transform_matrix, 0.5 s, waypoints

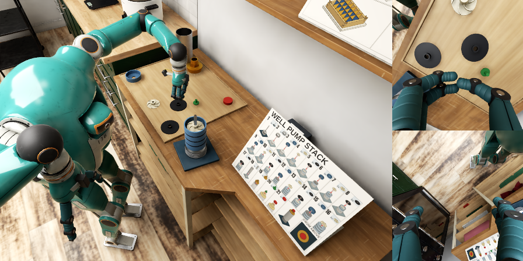R 254 -359 1135, 0 -1 -100, 0 100 -1, 126, tips 0 -75 146, 12 74 147, -12 74 147. L 392 289 927, 1 -1 -100, 32 95 0, 0, tips 0 7 130, 12 -9 131, -12 -5 131. Base. Camera 558 -613 1730, -7 66 -75, 99 10 -1
right matrix: -1.000 0.003 0.001 0.254 0.003 1.000 -0.007 -0.359 -0.001 -0.007 -1.000 1.135; gripper: 0.126; thumb: 0.000 -0.075 0.146; index: 0.012 0.074 0.147; middle: -0.012 0.074 0.147
left matrix: -0.948 0.317 0.008 0.392 0.317 0.948 -0.005 0.289 -0.009 -0.002 -1.000 0.927; gripper: 0.000; thumb: 0.000 0.007 0.130; index: 0.012 -0.009 0.131; middle: -0.012 -0.005 0.131
base: 0.000 0.000 0.000

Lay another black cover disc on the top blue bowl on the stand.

right matrix: -1.000 0.003 0.001 0.254 0.003 1.000 -0.006 -0.360 -0.001 -0.006 -1.000 1.135
left matrix: -0.981 0.195 0.006 0.354 0.195 0.981 -0.005 0.349 -0.007 -0.003 -1.000 0.856; gripper: 0.033; thumb: 0.000 0.025 0.130; index: 0.012 -0.025 0.131; middle: -0.012 -0.024 0.131
